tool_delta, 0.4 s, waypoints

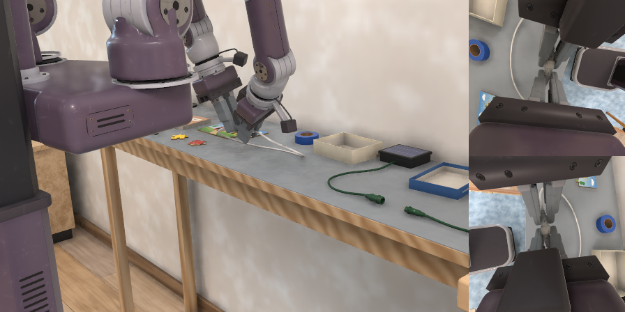R 9 340 1298, -25 75 62, 68 -31 66, 17. L -20 326 1323, 32 94 -9, -70 18 -69, 13. Base. Camera 413, -2 29 96, 100 6 0

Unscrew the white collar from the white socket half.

R502501497460501468483 L499499500474500492487 B499501500
